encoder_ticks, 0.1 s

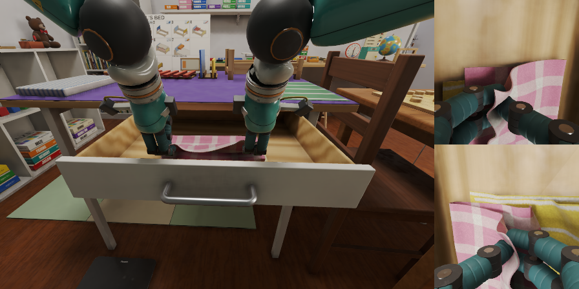R joints 104 46 -89 109 49 -75 -83, 540 -54 725, 47 0 -89, -89 0 -47, 0, tips 0 -2 145, 12 8 144, -12 6 147. L joints 123 54 -118 117 -131 56 110, 533 133 724, 47 1 -88, 88 1 47, 0, tips 0 -2 143, 12 -9 145, -12 -10 145. Torso joints 367. Base. Head 3 29. Camera 184 5 916, 88 4 -48, 5 -100 0
3231,2568,1034,3290,2606,1196,1099,0,0,-2,145,12,8,144,-12,6,147,3451,2663,702,3382,556,2684,3301,0,0,-2,143,12,-9,145,-12,-10,145,367,0,0,2048,2081,2374

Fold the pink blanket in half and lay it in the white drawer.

3239,2571,1042,3282,2630,1198,1083,0,0,23,128,12,-8,137,-12,-19,134,3464,2667,705,3373,592,2673,3273,0,0,-23,129,12,8,137,-12,7,137,367,0,0,2048,2081,2373
